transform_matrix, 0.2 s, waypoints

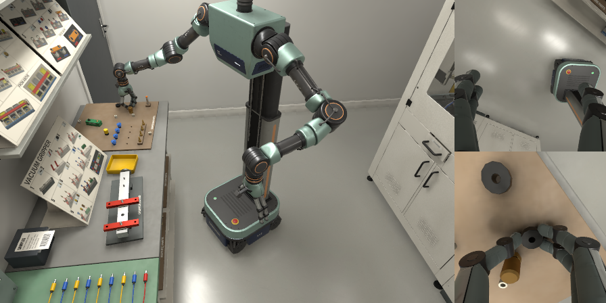R 450 -586 28, -3 -1 -100, -94 -35 3, 20, tips 0 -18 144, 12 18 146, -12 19 146. L 378 502 138, 0 0 -100, 0 -100 0, 126, tips 0 75 145, 12 -74 147, -12 -74 147. Base. Camera 872 1028 1046, -44 -61 -66, -82 58 1
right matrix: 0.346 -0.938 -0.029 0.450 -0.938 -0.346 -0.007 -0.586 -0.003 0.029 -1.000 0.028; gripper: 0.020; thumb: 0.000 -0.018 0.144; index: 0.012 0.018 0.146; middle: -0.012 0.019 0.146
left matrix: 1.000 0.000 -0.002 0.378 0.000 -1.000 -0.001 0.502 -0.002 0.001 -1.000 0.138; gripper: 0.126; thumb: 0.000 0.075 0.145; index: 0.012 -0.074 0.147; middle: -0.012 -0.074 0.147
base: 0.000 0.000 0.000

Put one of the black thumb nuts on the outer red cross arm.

right matrix: 0.434 -0.900 -0.029 0.450 -0.901 -0.434 -0.010 -0.585 -0.004 0.030 -1.000 0.035; gripper: 0.005; thumb: 0.000 -0.004 0.139; index: 0.012 0.008 0.142; middle: -0.012 0.006 0.141
left matrix: 1.000 0.000 -0.001 0.378 0.000 -1.000 -0.001 0.503 -0.001 0.001 -1.000 0.138
base: 0.000 0.000 -0.001
